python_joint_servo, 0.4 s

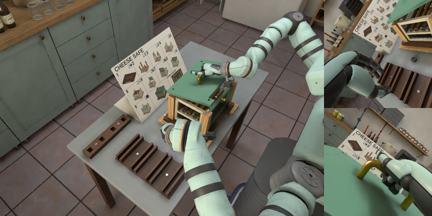R joints 123 56 -95 120 67 -83 136, 567 -38 226, 40 18 -90, 91 -4 40, 0, tips 54 80 66, 20 38 47, 4 38 45. L joints 118 111 -82 119 130 -77 34, 457 325 278, -1 0 -100, -91 42 0, 26, tips 13 -20 105, 20 -59 106, 5 -58 106. Torso joints 166. Base. Camera 231 660 917, 40 -52 -76, -79 -61 0
right.servo_j([2.148, 0.979, -1.658, 2.099, 1.177, -1.442, 2.368])
right.gripper.move(0.000)
right.move_thumb(0.054, 0.080, 0.066)
right.move_index(0.020, 0.038, 0.047)
right.move_middle(0.004, 0.038, 0.045)
left.servo_j([2.051, 1.929, -1.423, 2.083, 2.272, -1.342, 0.585])
left.gripper.move(0.026)
left.move_thumb(0.013, -0.020, 0.105)
left.move_index(0.020, -0.059, 0.106)
left.move_middle(0.005, -0.058, 0.106)
torso.move(0.166)
base.move(0.000, 0.000, 0.000)

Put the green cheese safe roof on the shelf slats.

right.servo_j([2.128, 0.969, -1.664, 2.107, 1.153, -1.453, 2.390])
right.move_thumb(0.054, 0.080, 0.067)
right.move_index(0.020, 0.039, 0.047)
right.move_middle(0.004, 0.040, 0.044)
left.servo_j([2.051, 1.930, -1.423, 2.083, 2.271, -1.342, 0.585])
